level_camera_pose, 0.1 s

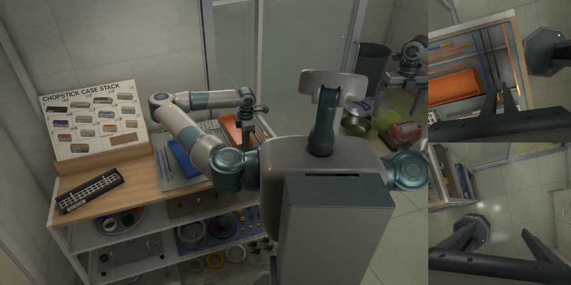R 650 673 988, 0 100 0, 100 0 -8, 128. L 84 875 1078, -1 100 0, 18 0 -98, 14. Base. Camera 951, -4 61 79, 100 7 0
R663668497500600500600500492128 L521719519499600500518500402014 B500500500

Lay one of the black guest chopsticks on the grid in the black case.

L533723521500600500526500403014
